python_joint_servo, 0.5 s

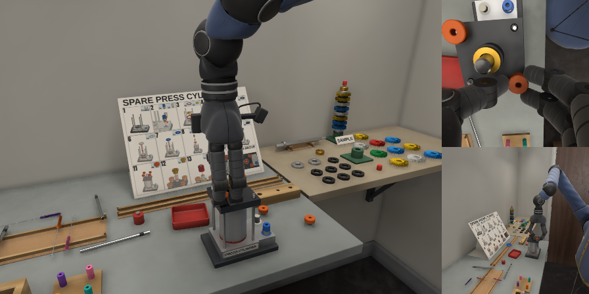R joints 144 10 -106 119 -56 44 35, 492 127 960, 0 0 -100, -98 17 0, 14, tips 0 -18 175, 15 19 177, -15 17 176. Torso joints 386. Base. Camera 56 308 1234, 86 -36 -36, -39 -92 -2
arm.servo_j([2.519, 0.177, -1.844, 2.077, -0.982, 0.761, 0.607])
arm.gripper.move(0.014)
arm.move_thumb(0.000, -0.018, 0.175)
arm.move_index(0.015, 0.019, 0.177)
arm.move_middle(-0.015, 0.017, 0.176)
torso.move(0.386)
base.move(0.000, 0.000, 0.000)

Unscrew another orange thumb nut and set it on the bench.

arm.servo_j([2.570, 0.162, -1.897, 2.076, -0.905, 0.786, 0.068])
arm.gripper.move(0.000)
arm.move_thumb(0.000, -0.004, 0.170)
arm.move_index(0.015, 0.006, 0.173)
arm.move_middle(-0.015, 0.008, 0.173)
